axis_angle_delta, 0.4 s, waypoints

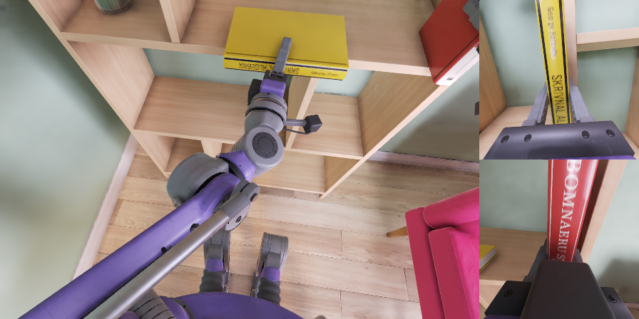R 517 -341 1031, 99 0 -14, 0 -100 0, 32. L 477 -26 940, 99 -14 -1, -1 0 -100, 32. Head 8 64. Camera 70 8 1269, 43 6 -90, 14 -99 0

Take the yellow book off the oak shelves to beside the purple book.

right position: 0.0 0.0 0.0; rotation: -0.02 -0.94 -0.34 0.2; gripper: 0.0
left position: -7.7 0.5 1.9; rotation: 0.60 -0.54 -0.59 5.5; gripper: 0.0
